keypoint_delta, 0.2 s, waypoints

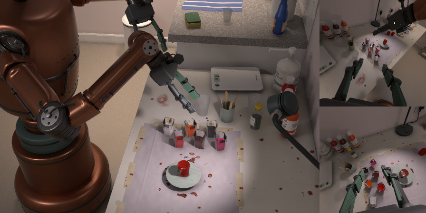R 76 856 1021, 60 79 -14, -22 -1 -98, 62. L -53 804 1269, 34 70 -63, -88 0 -47, 69. Camera 1073, -3 65 76, 100 4 0

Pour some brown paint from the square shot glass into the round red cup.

R502532500499501500499501500 L502532500500499500500500499
